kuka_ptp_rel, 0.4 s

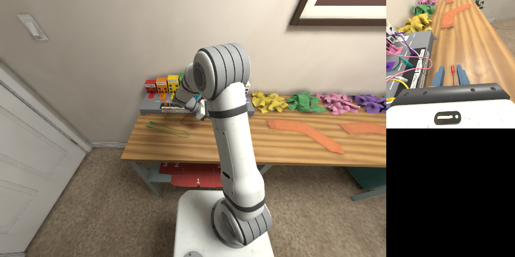R joints -26 30 109 -51 79 -35, 522 35 75, 3 -84 -55, -100 -1 -4, 30. Torso joints 350. Base. Camera 1 151 578, 65 1 -76, 2 -100 0

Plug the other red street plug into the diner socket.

PTP_REL {A1 0.77, A2 1.79, A3 1.56, A4 -1.59, A5 -2.25, A6 1.23}
